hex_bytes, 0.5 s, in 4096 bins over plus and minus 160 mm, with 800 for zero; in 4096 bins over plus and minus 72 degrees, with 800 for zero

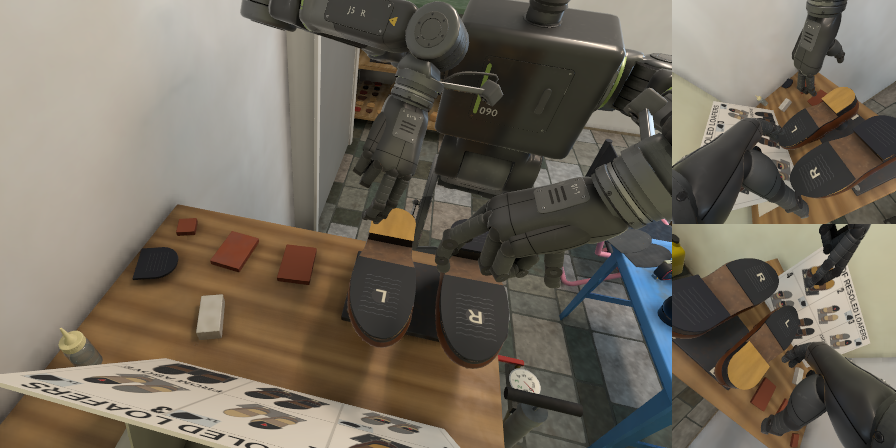R 79 381 471, -31 92 22, -14 19 -97, 88, tips 15 -5 124, 24 98 125, 6 98 125, -10 40 66, -22 39 60. L 197 335 279, 0 100 0, 97 0 -22, 96, tips 15 12 123, 24 -106 124, 6 -106 125, -10 -40 66, -21 -39 60. Base. Camera 578, 3 70 71, 100 -4 0

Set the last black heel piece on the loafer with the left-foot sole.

1B3969AC17777F87DC15D8008008008008008008008008008008008008008008008087F6802800800800000800800800800800800800800800800800800800800800800800800
